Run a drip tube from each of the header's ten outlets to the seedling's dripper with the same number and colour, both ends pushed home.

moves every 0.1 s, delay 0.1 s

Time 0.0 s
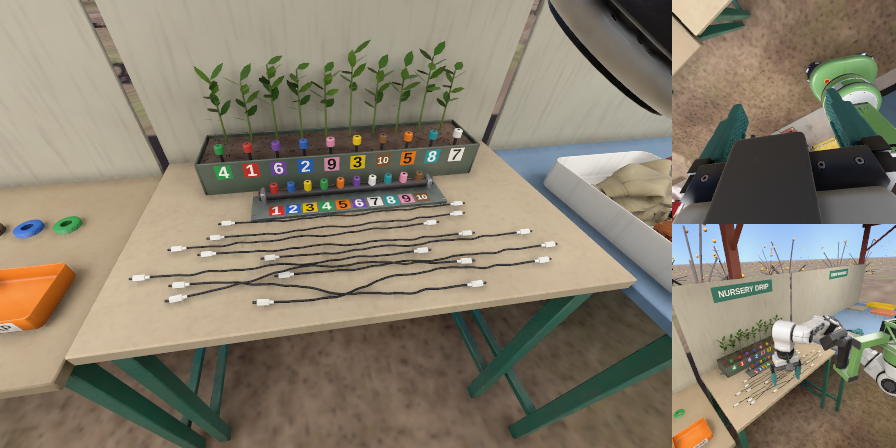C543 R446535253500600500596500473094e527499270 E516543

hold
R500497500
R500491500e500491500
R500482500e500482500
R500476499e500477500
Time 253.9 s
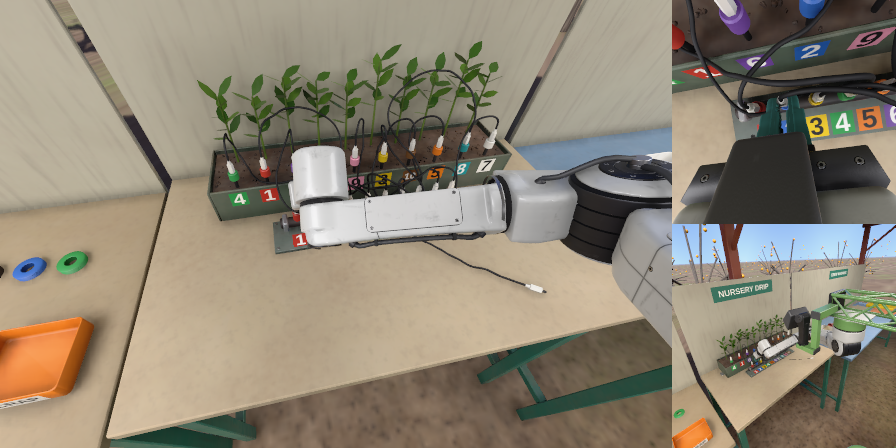C550 R486617355489582556598500520011e574558296 E488550

hold
hold
R501498497
R503497494
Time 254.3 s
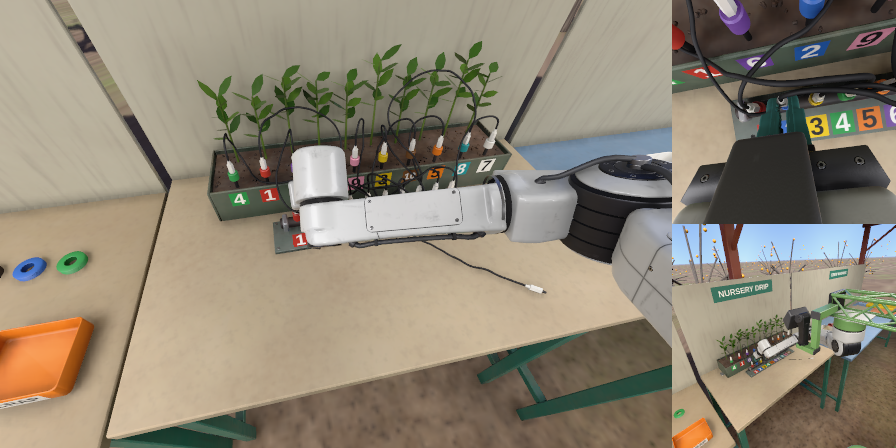C550 R486617355489582556598500519011e574558296 E488550

R504498491
R505502491
R502505495
R500506501
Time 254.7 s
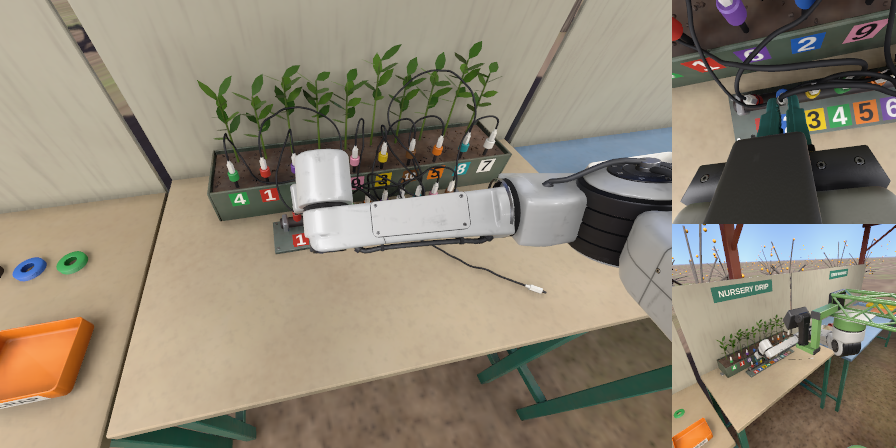C550 R488617352489582556598500519011e576559295 E488550

R497504507
R495501511
R493499513500499500500e490496504
R494500513e491494504
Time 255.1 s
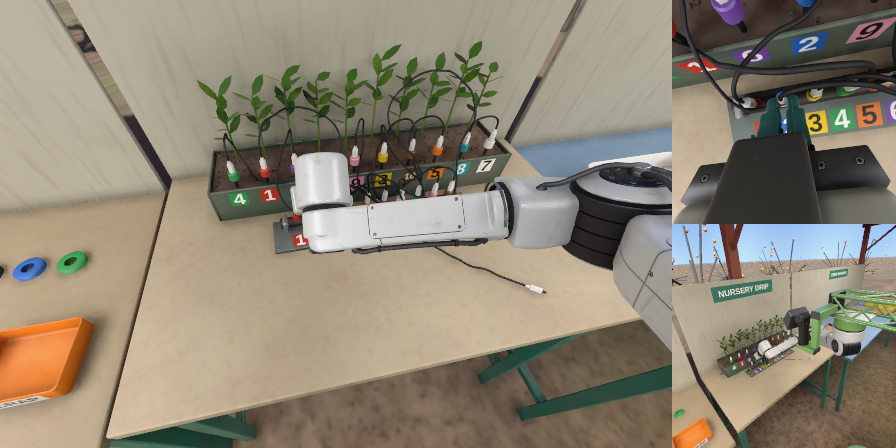C550 R486618356489582556598500520011e573559296 E488550

R496502509
R497504505
R499506502
R500505500
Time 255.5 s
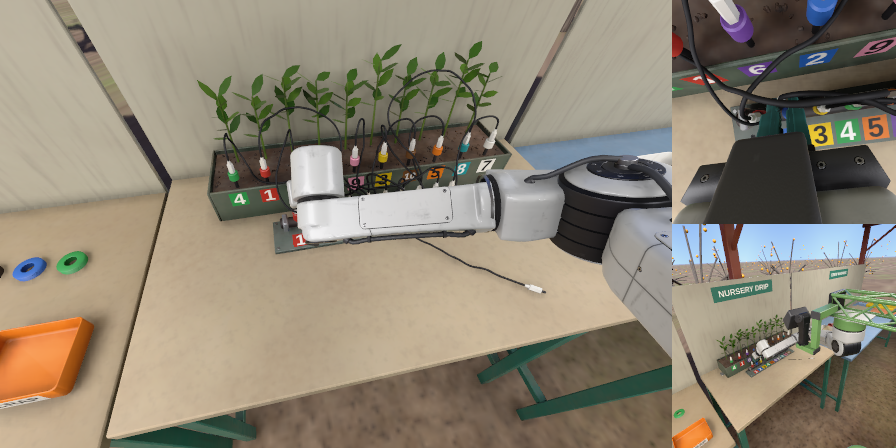C550 R485619359488582556598500520011e571559296 E488550

R500498499
R501492499
R502492497
R503496493
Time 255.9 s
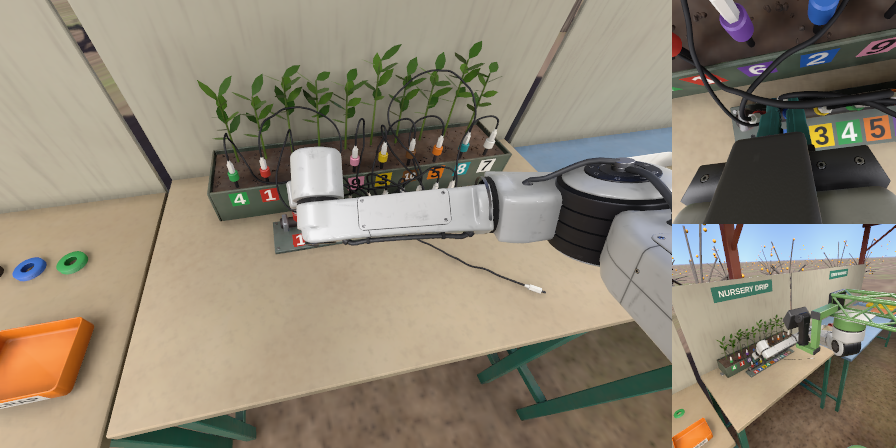C550 R485618358488582556598500520011e572558296 E488550

R504498492
R504499493
R502500495
hold
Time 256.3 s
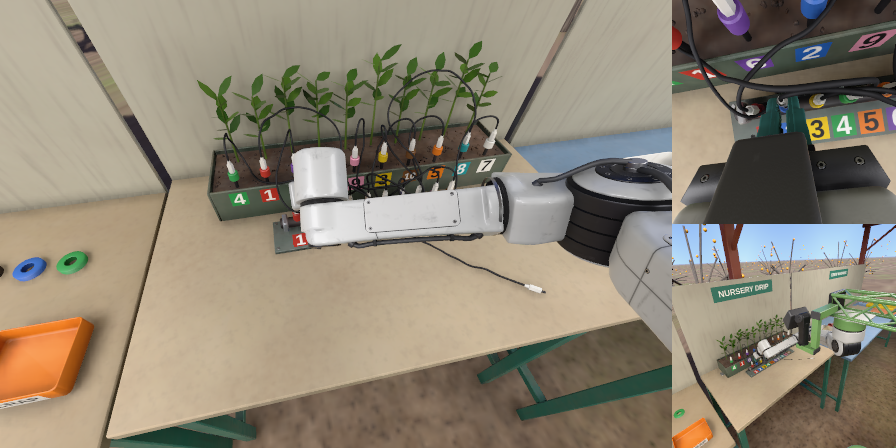C550 R486618355488582556598500520011e574559296 E488550

hold
hold
R500500502
R499500504
R498500508
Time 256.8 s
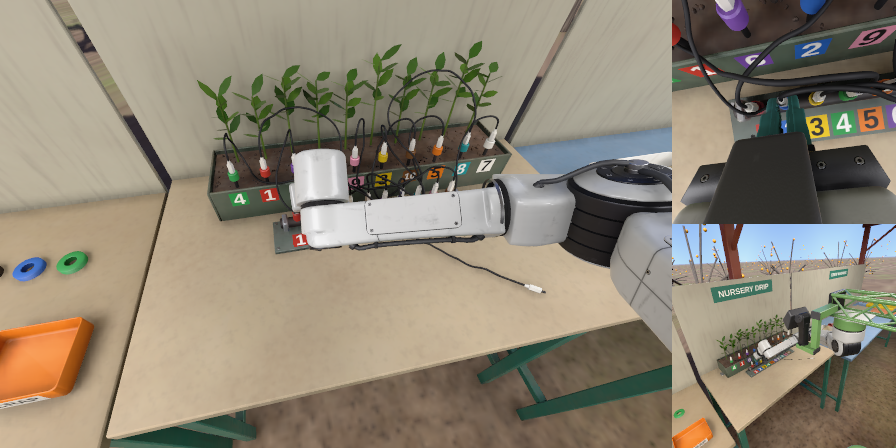C550 R486618356488582556598500520011e573559296 E488550

R497500510e493496503
R497503507
R499505503
R501506500
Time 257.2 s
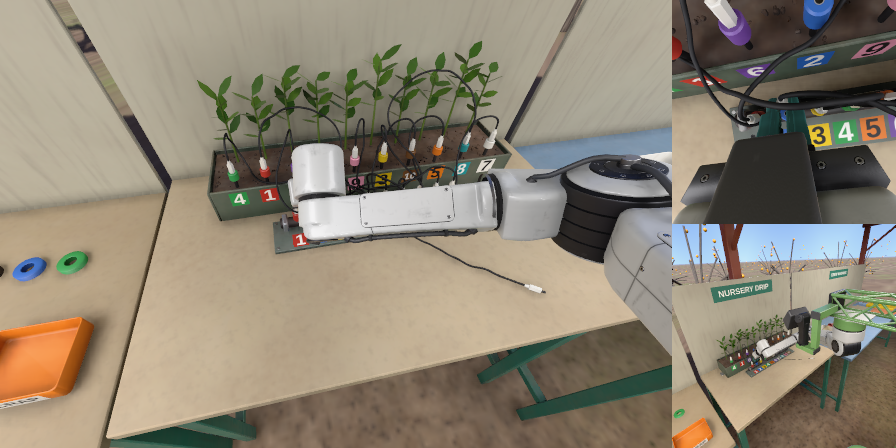C550 R485619359488582556598500520011e571559296 E488550

R503504500
R506502499
R509501498
R509500495
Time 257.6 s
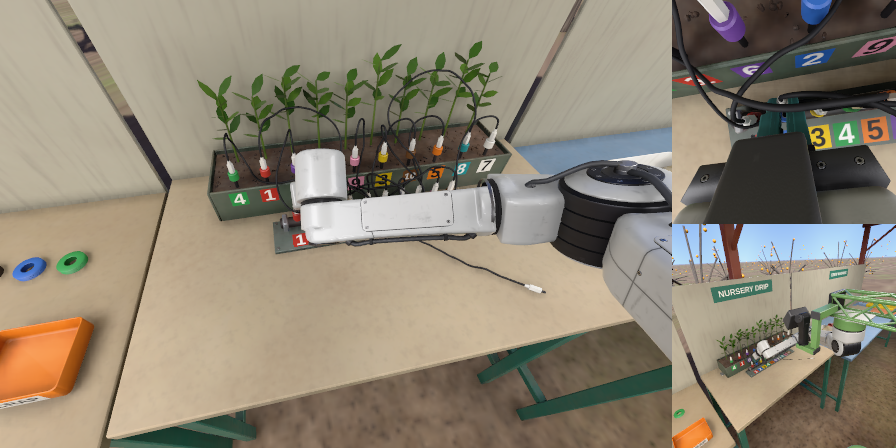C550 R487620359488582556598500520011e573560295 E488550

R508500493
R505497493
R502494493
R498492493
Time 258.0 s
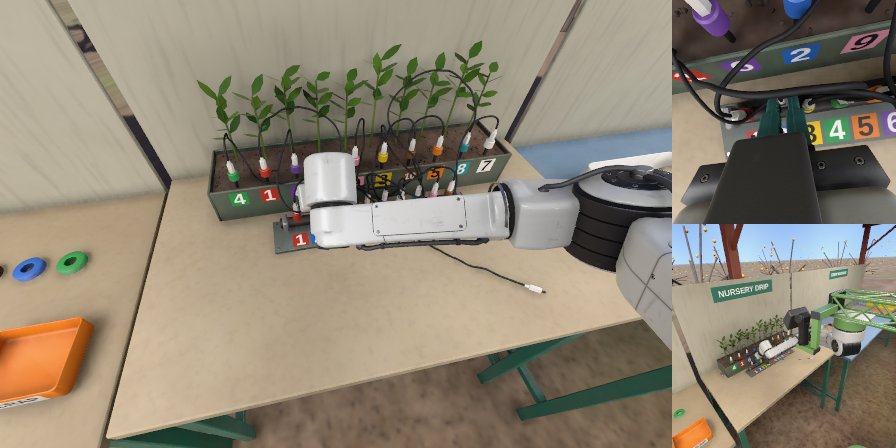C550 R490620357489581557598500520011e576560295 E488550

R495493494499500500500
R491496495e494495503
R490498497e493496503
hold
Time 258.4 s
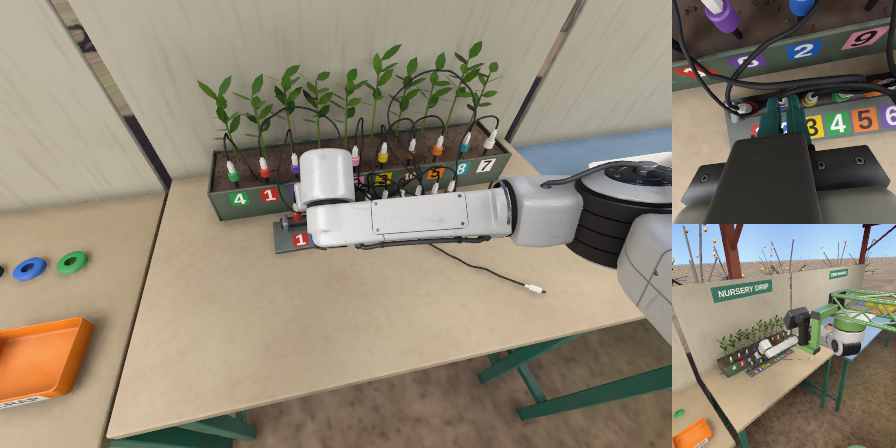C550 R487618355489582556598500520011e574558296 E488550

hold
R500499500
hold
hold
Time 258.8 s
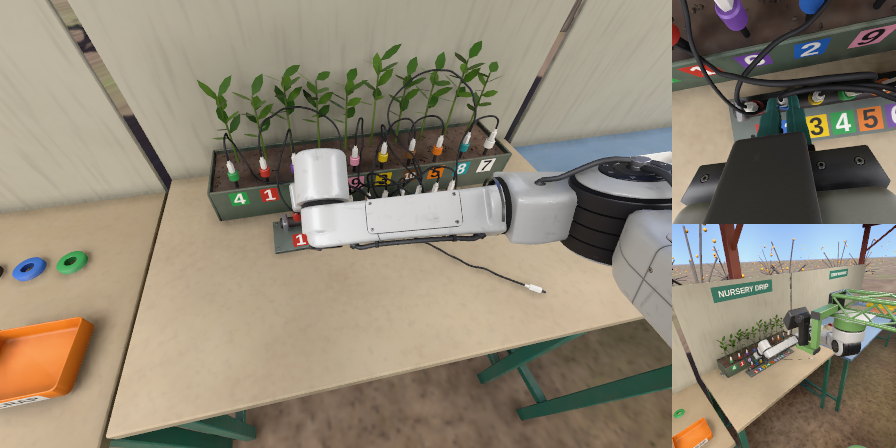C550 R486618355489582556598500520011e574558296 E488550

R500500500
hold
R500500500501500500500
R500500500502500500500
R500502499
R500504500
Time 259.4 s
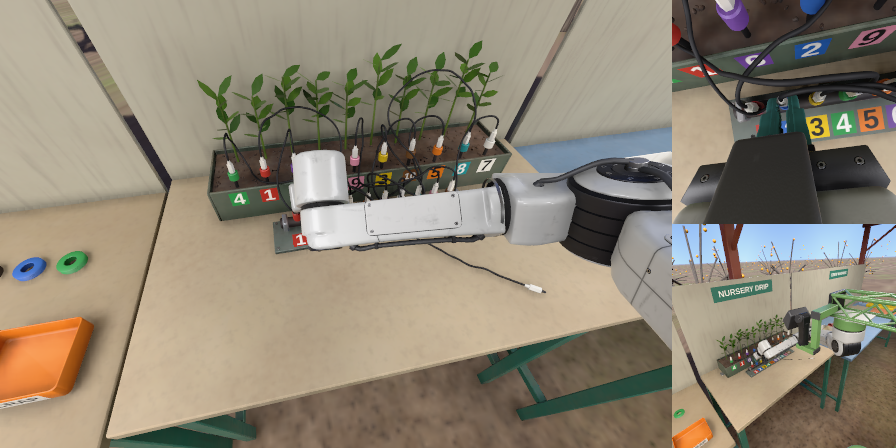C550 R486618355489581557598500520011e574559296 E488550

R500507500
R500510500499500500500
R500514500498500500500
R500518500497500500500
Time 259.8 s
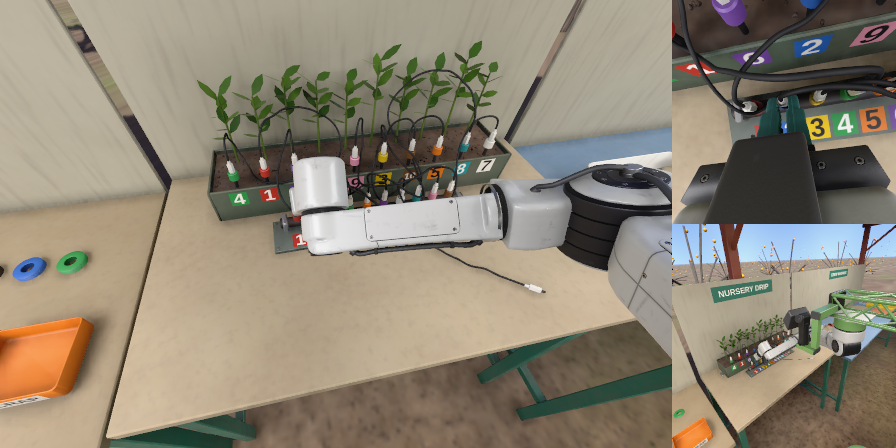C550 R486620355489581558598500520011e573561295 E488550

R500521499496500499500
R500522499495500499500e495504500
R500523499
hold
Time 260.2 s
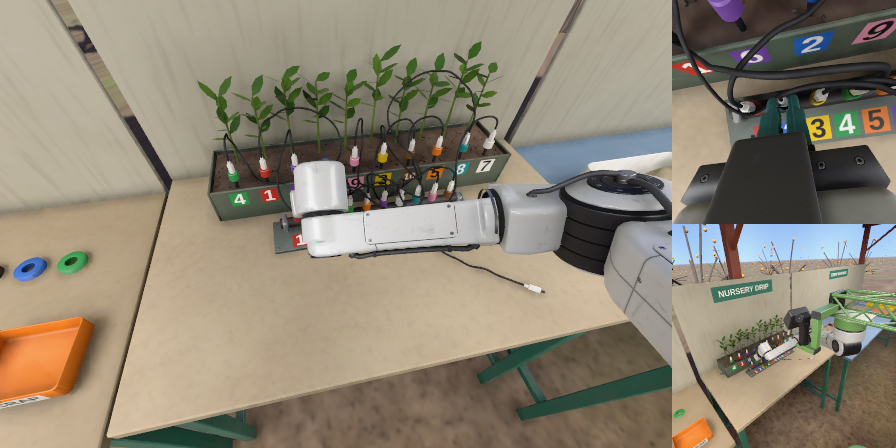C550 R486622356488581558598500520011e573561296 E488550

hold
hold
R500513499497500499500
R500500499499500500500
R500495499500500500500
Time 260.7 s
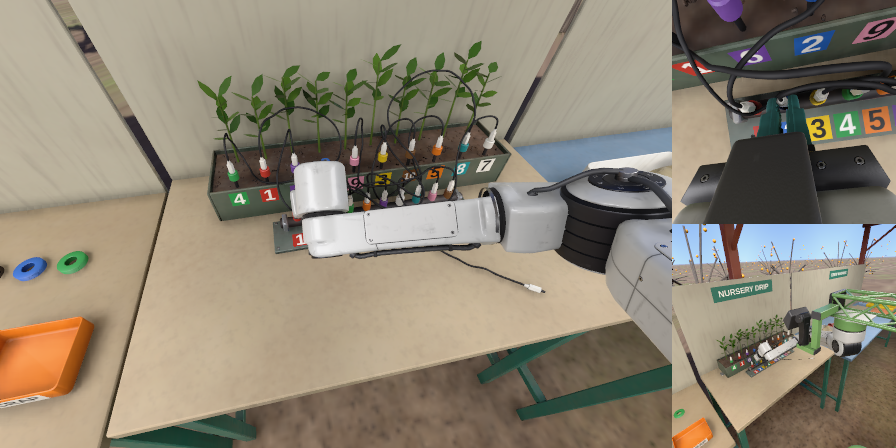C550 R486621355488581558598500520011e574561295 E488550

R500494500
hold
hold
R500494499501500500510
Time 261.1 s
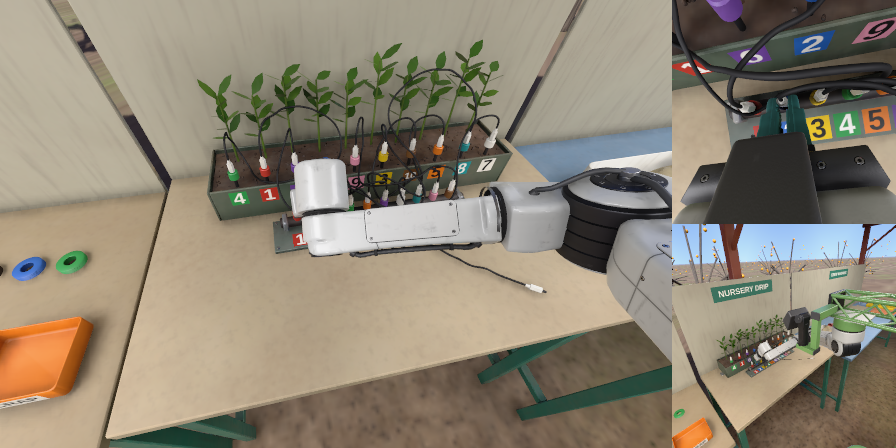C550 R487621355489581557598500520011e573561295 E488550

R500494499501500500508
hold
hold
hold
hold
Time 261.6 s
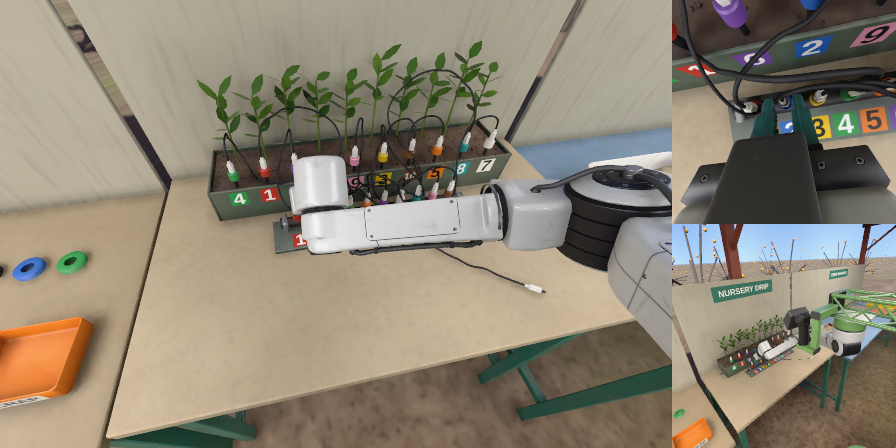C550 R486620355488581558598500520019e574560295 E488550

R501500499
R501496496
R502488491500499499500e504491502
R504477482498498498500e508482503
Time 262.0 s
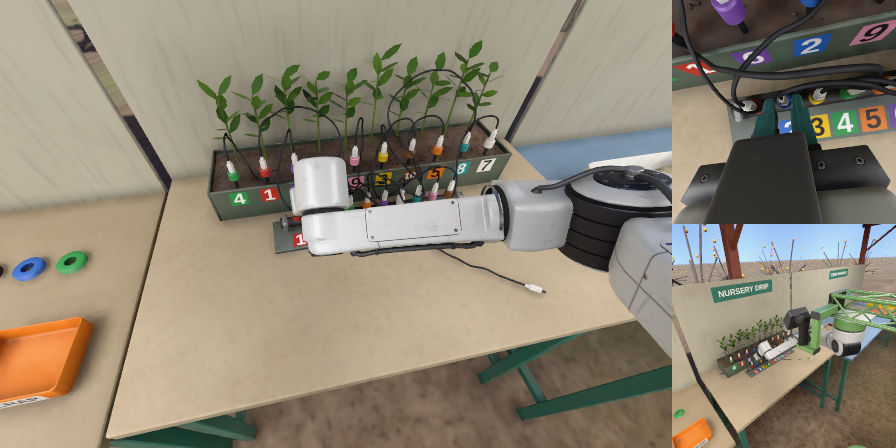C550 R487618354489581558598500520019e575559295 E488550

R505468475495497496500e510475504
R506461470492496494500e508469505
R509459467490495493500e507465505
R516463467489494491500e512464502
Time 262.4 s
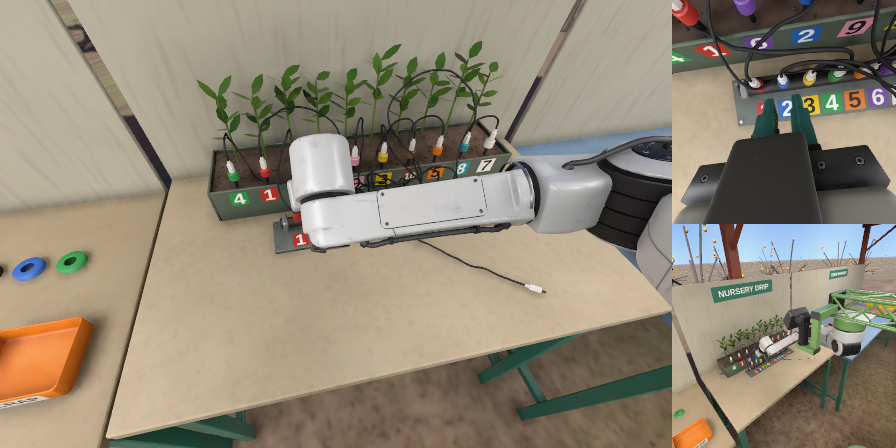C550 R490602342492587549596495526019e579547297 E488550

R524471469487493490500e515468499
R532481473486493489500e518474496
R539489475485492488500e520478494
R543493476485492488500e523479492
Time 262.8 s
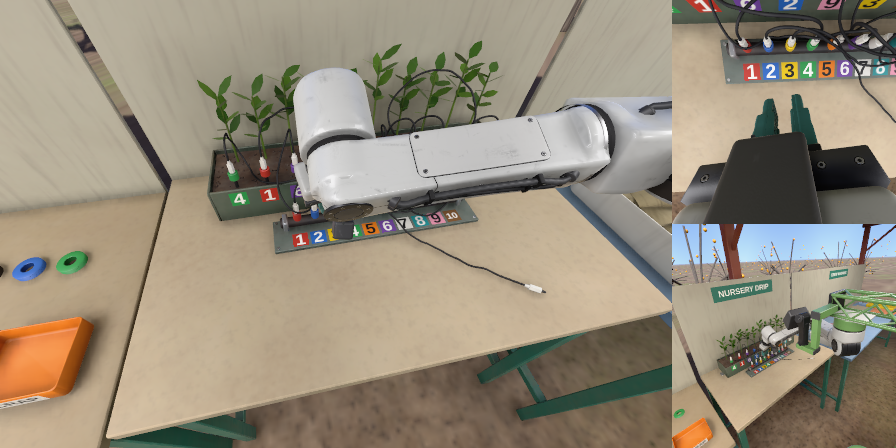C550 R500594331500594535593487536019e586536296 E488550

R544494477484492488500e522481491
R545496479484492488500
R545499482484492488500
R545506487485492488500
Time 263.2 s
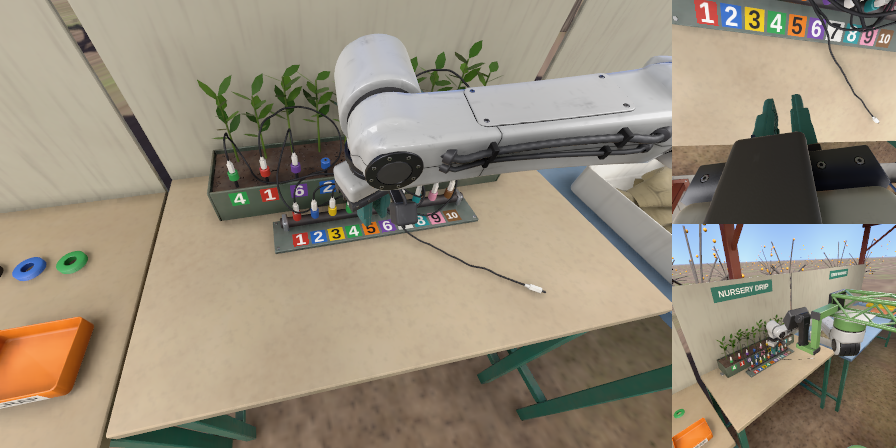C550 R521592322515598512584481552019e595529292 E488550

R545511493485492488500e513495493
R546515496485492488500e508495495
R546516499485492488500e505485496
R545516500485492489500e501484498
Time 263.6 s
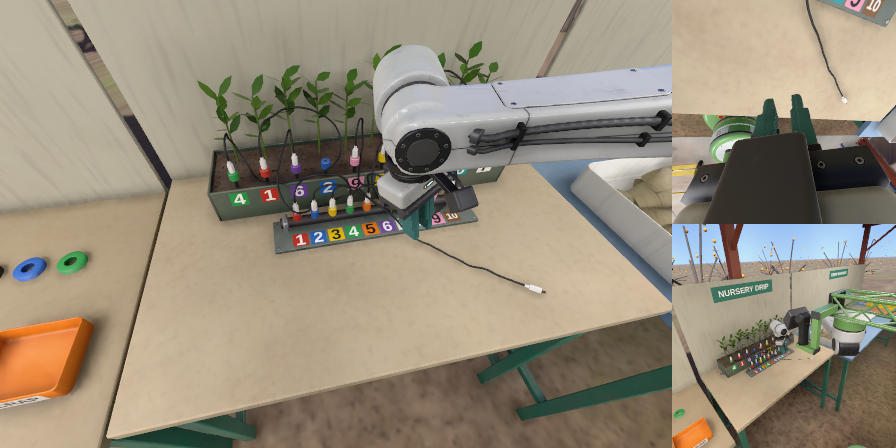C550 R537597320529596496574480564019e599526289 E488550

R545515500485492488500e498487500
R545517499485491488500e494488502
R544518500486491488500e494495503
R542519501486492489500e496506503
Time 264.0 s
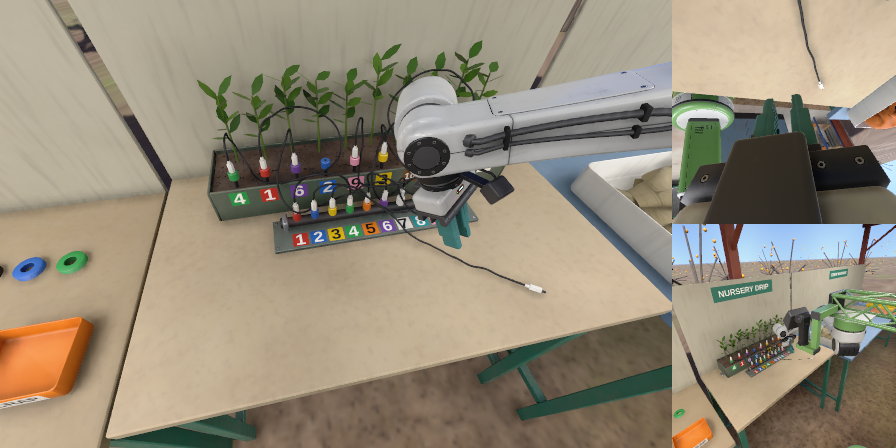C550 R559605320548585479561484578019e598522290 E488550

R540523500485492489500
R538526500486492488500
R537527501486492488500
R535527501487492489500
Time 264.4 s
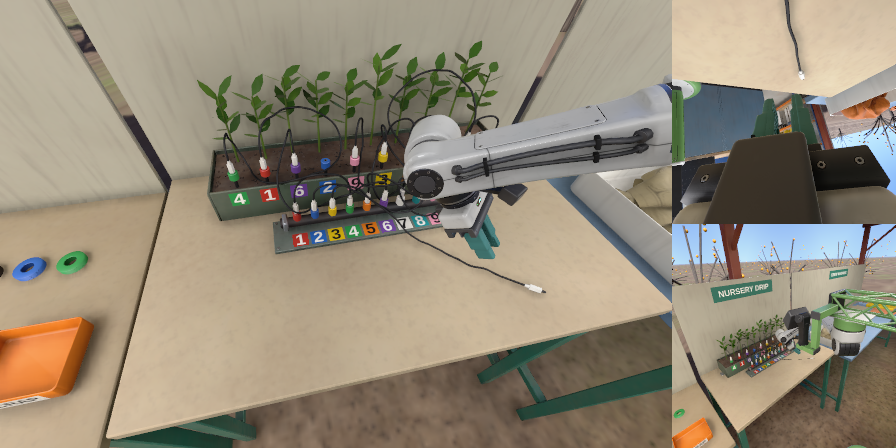C550 R573614320562572470551491585019e595530292 E488550

R531525501488492490500
R522518500491494492500
R514511500495496495500e493508503
R507505500498498498500
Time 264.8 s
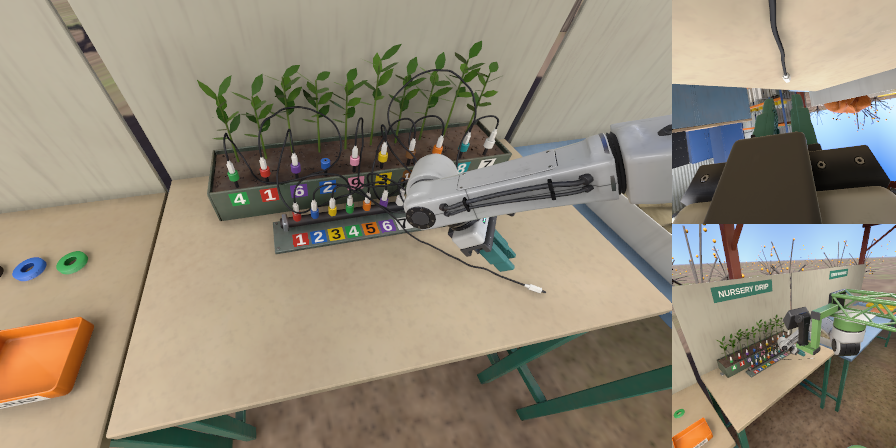C550 R585623320574558466542500591019e592537293 E488550

hold
hold
R507503496
R517507492
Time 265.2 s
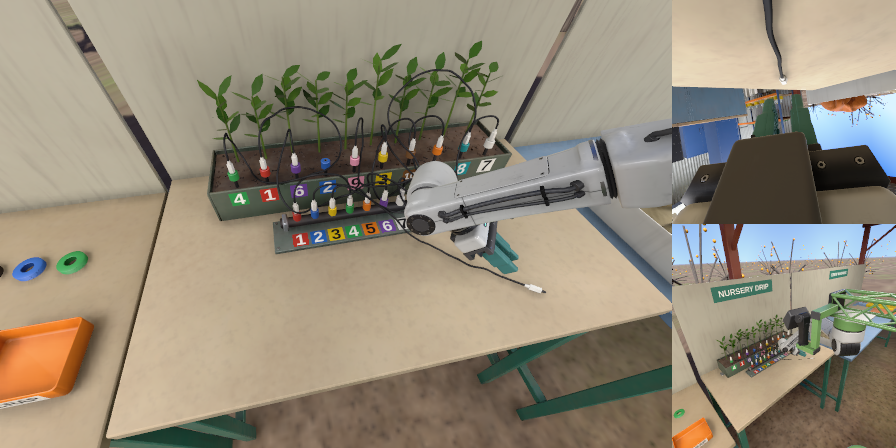C550 R587625320575557466541500591019e592538293 E488550

R526511488
R529513486
R526515487
R520515490
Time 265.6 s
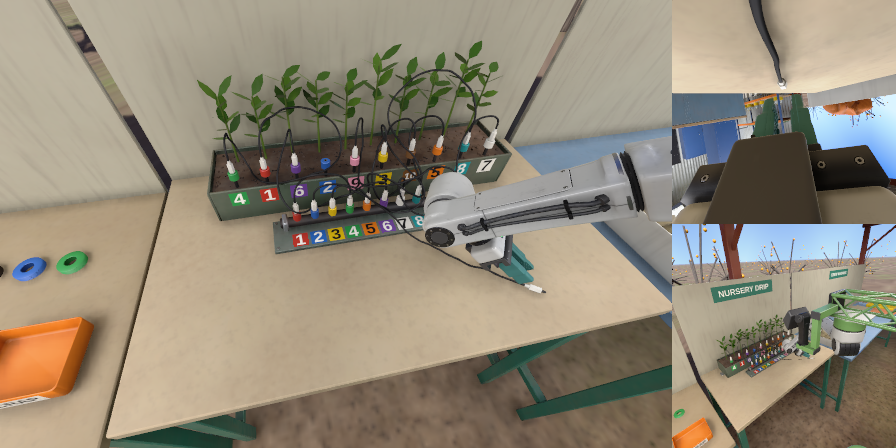C550 R598630315575557466541500591019e600540289 E488550

R512513494
R506509497
R502505499
hold
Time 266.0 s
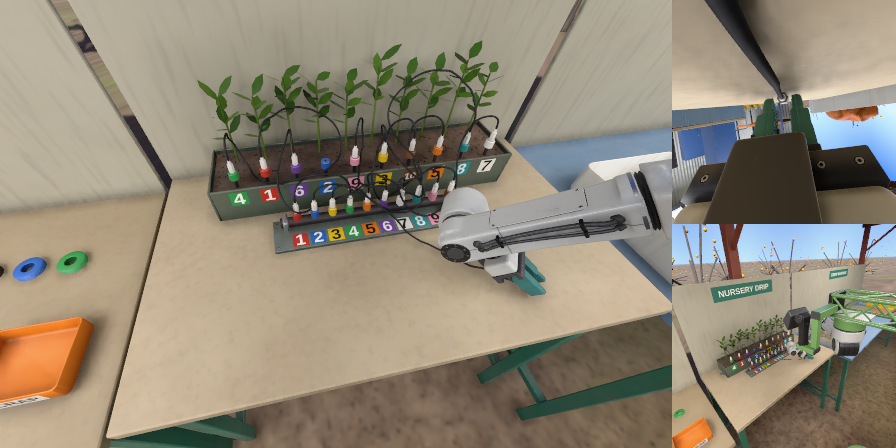C550 R601634313575557466541500591019e601542288 E488550

hold
R500500500500500500481
hold
hold
hold
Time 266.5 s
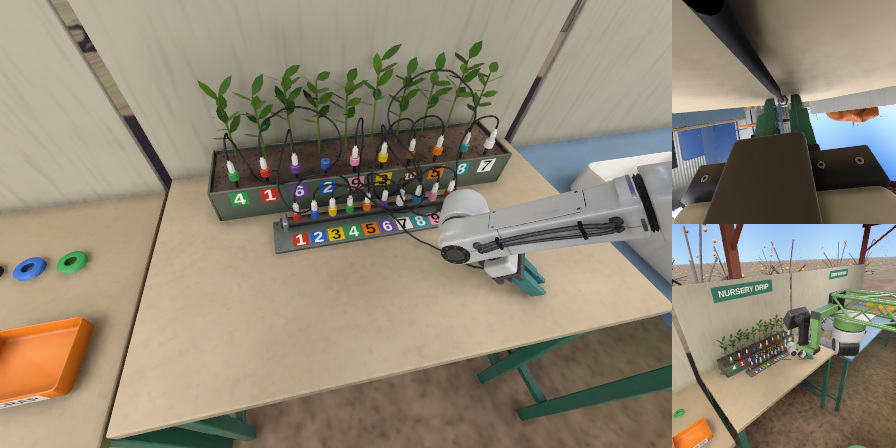C550 R601634313575557466541500591012e601542288 E488550

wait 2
R500499500
R500495500
R498488501501500501500e502488500
R491478503504502503500e503479500
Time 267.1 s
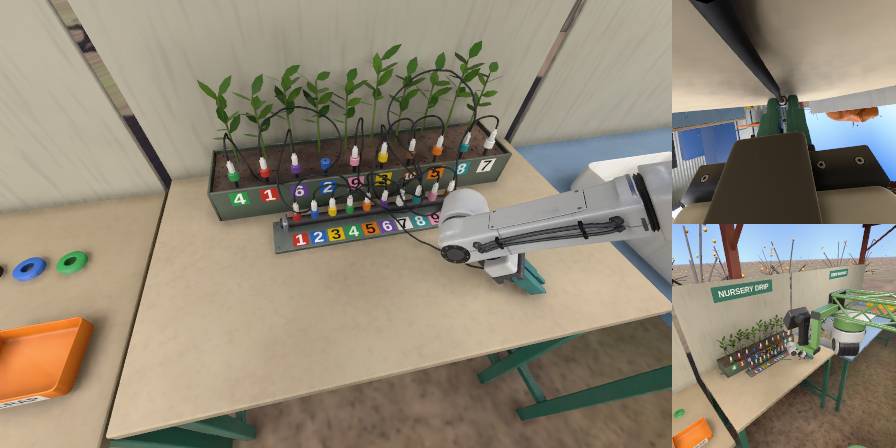C550 R601633313575557466541500591011e602540287 E488550

R483469506507504505500
R475462509510506508500
R469459511512507510500
R465457512513508511500
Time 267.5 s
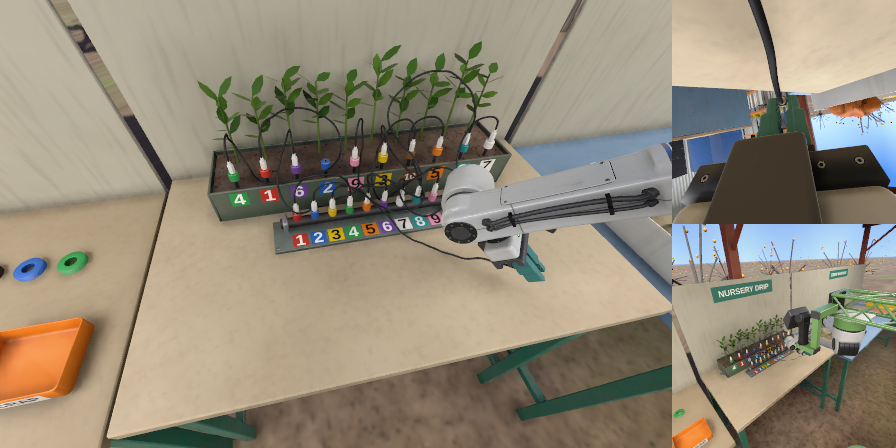C550 R593620316567568469547493588011e605529286 E488550

R464457512514509512500e505469493
R464457513514509512500e503469493
R463459514514508511500
R459465515514508511500
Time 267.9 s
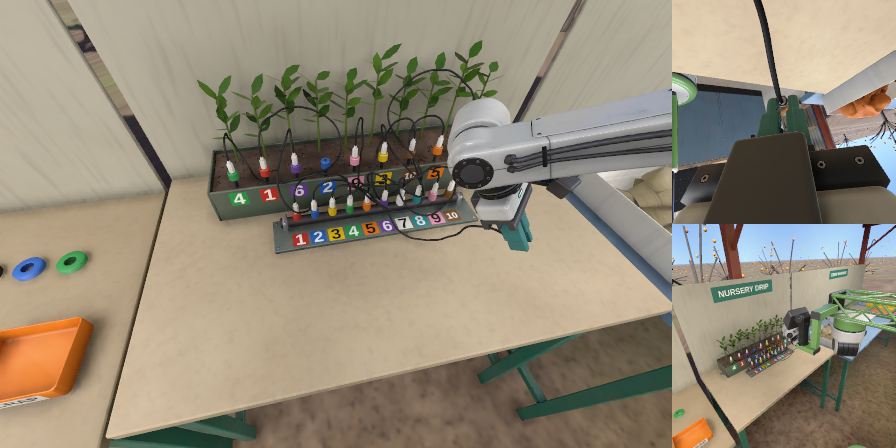C550 R578602322551583478559485579011e607516283 E488550

R455473517514509512500
R451482519514509512500e490495506
R447488520514508511500e486497509
R445491521514508511500e484501511
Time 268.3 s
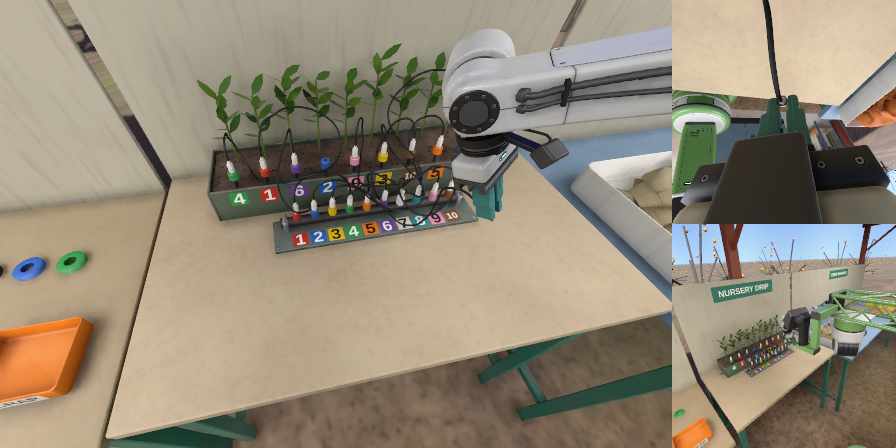C550 R559592329535593490571481567011e603513285 E488550

R445491522514508512500e484504511
R445492522515508512500e483504511
R445491521515508512500
R445491521515508512500
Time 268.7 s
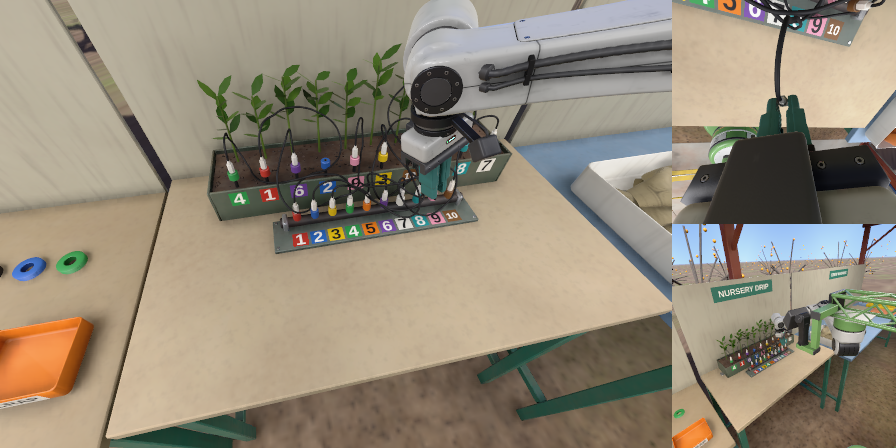C550 R535588338519598507582480554011e595514290 E488550

R446490522514508512500
R445490522514508511500e476505512
R446491522515508511500e474506512
R452495524514508511500e478510510
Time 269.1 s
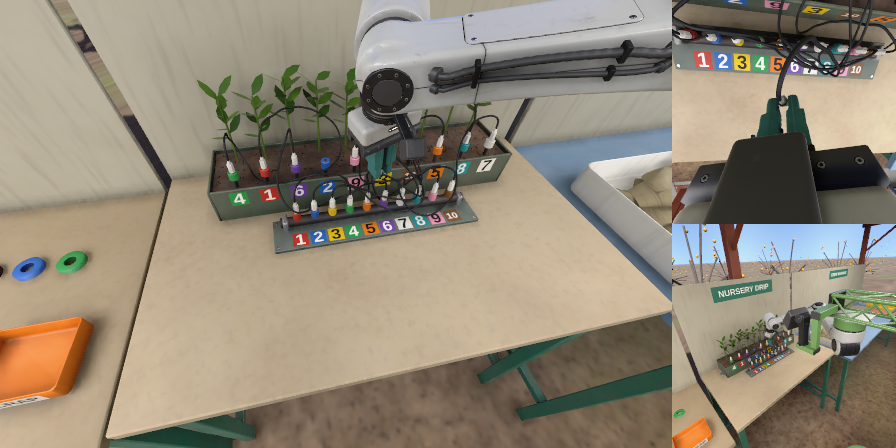C550 R512584347504597526590485540011e585517295 E488550

R461501527513507511500e480514509
R472510532513507510500
R482518536512506509500
R489523538511506508500
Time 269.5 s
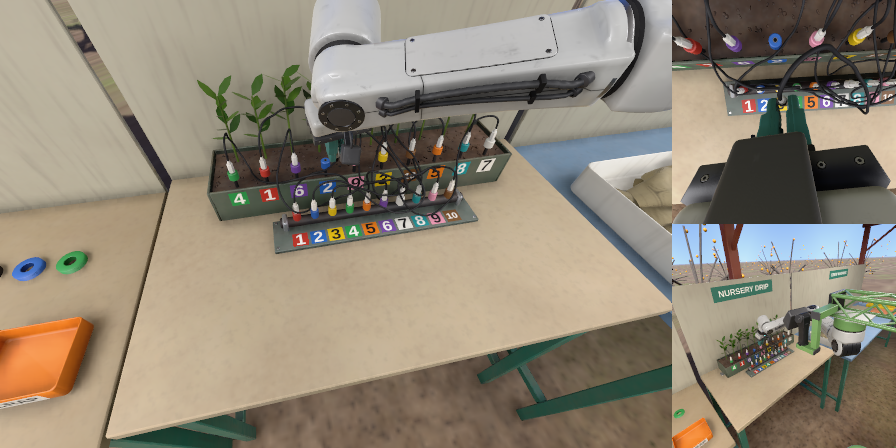C550 R496587361493589545596494527011e577525298 E488550

R493524536509505507500e491527504
R495523531507504505500
R497519526506503504500
R498514518
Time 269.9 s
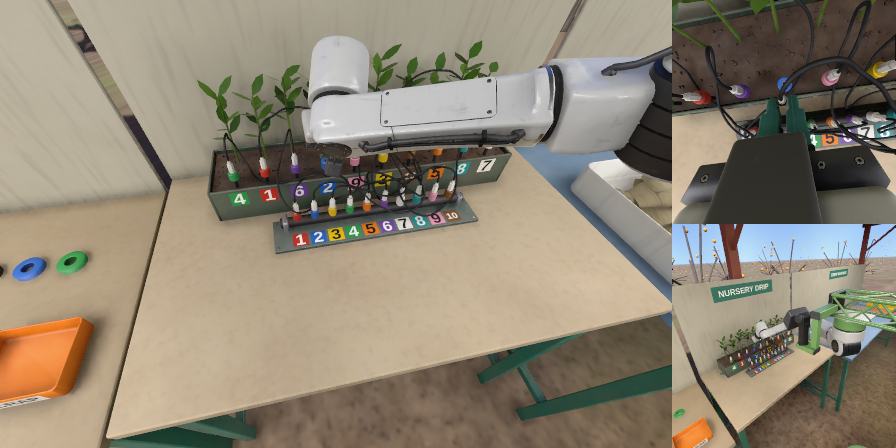C550 R493596374489583554598500520011e573536300 E488550

R499508510502500501500
R500503504
R501502502501500500500
hold
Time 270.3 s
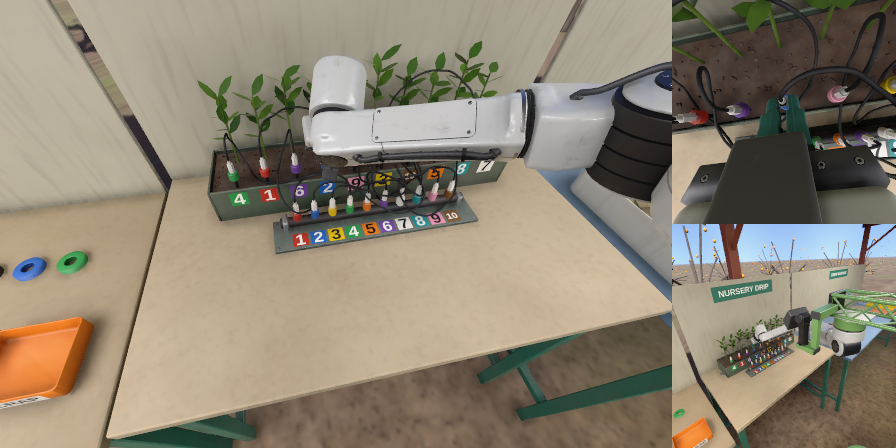C550 R492598377488582556598500520011e572538300 E488550

hold
hold
R501502499501500500500
R501504499502500500500
R500506499
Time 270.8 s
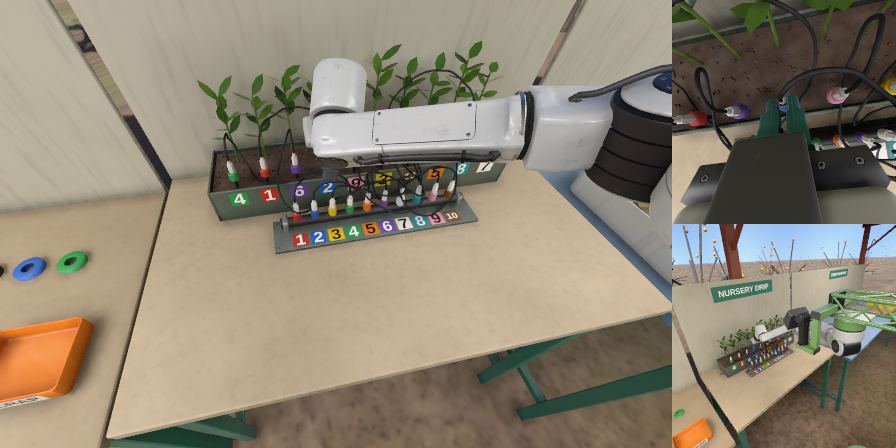C550 R493599377488581557598500520011e572539300 E488550

R500507500500500500500e499501500
R500509500499500500500
R500510500498500500500
R500514499
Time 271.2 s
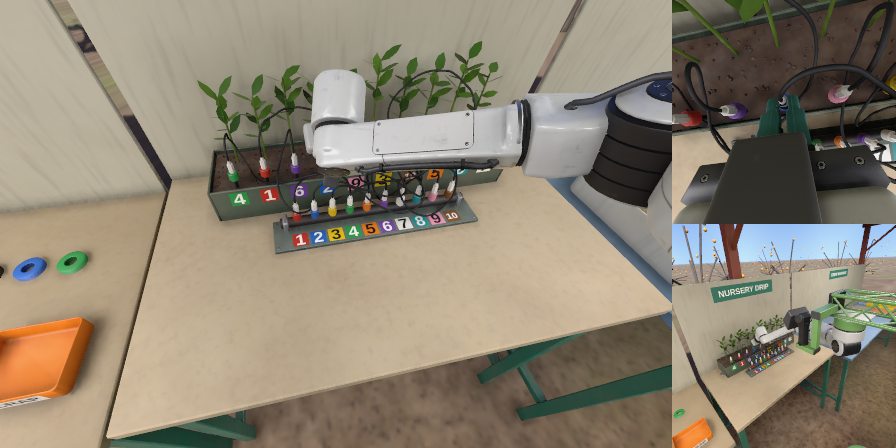C550 R493602377488581557598500520011e572540300 E488550

R500519499497500499500
R500522499496500499500
R500522499495500499500
R500523499
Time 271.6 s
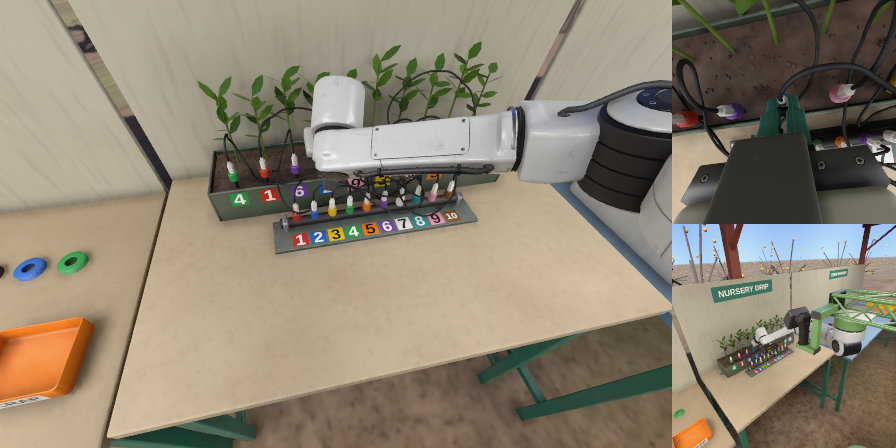C550 R493603378488581557598500520011e571542300 E488550

hold
hold
R501521499495500499500
R500509499498500500500e498499501
R500498500500500500500
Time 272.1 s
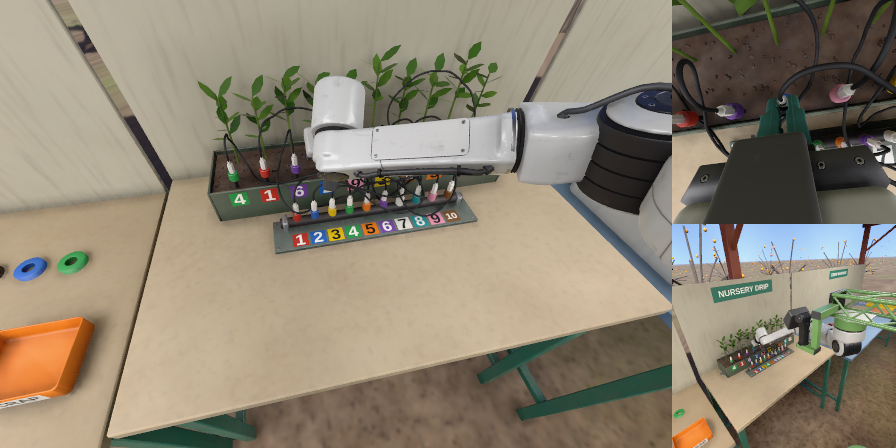C550 R493603377488581558598500520011e572541300 E488550

R500495500
hold
hold
R500495500501500500519
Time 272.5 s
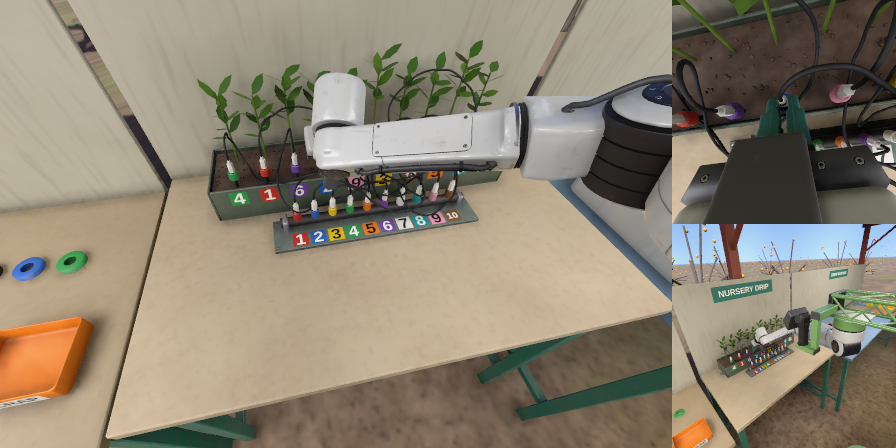C550 R493603377488581557598500520011e572540300 E488550

hold
hold
R500495499
hold
hold
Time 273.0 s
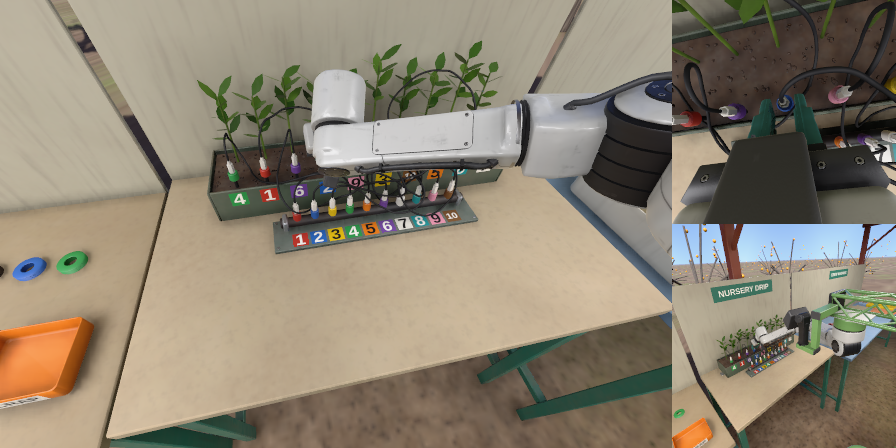C550 R493601377488581558598500520030e572540300 E488550

R501499498
R501495495
R502486490
R503476482
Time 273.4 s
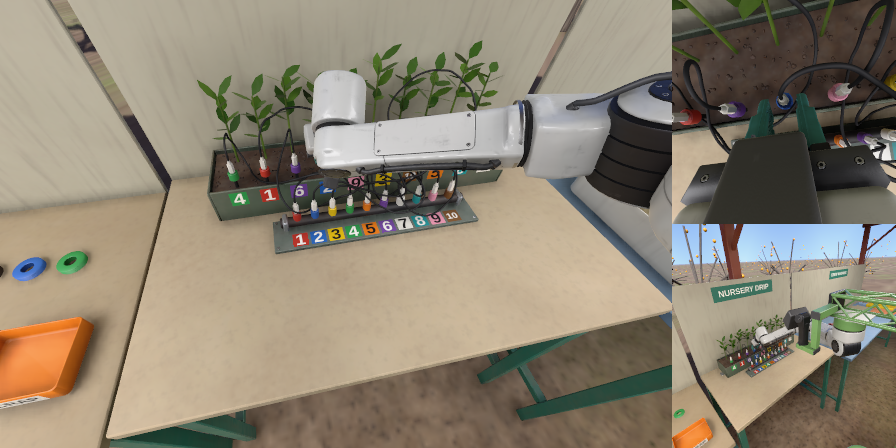C550 R493600376488581558598500520030e574539299 E488550

R505469474e518480496
R507467467e522477495
R508470461e523479493
R509476455e522481492
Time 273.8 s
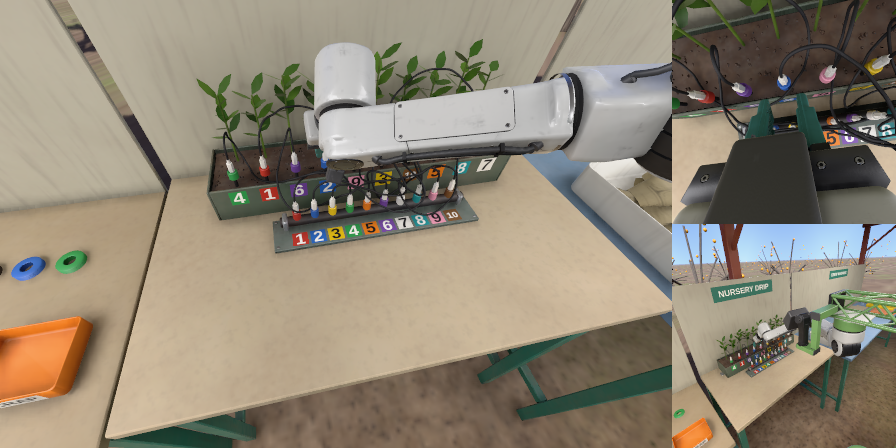C550 R495587364488581558598500520030e582530297 E488550

R510483450e522487491
R510485448e523488490
R511488448e518492491
R510488451e515491492
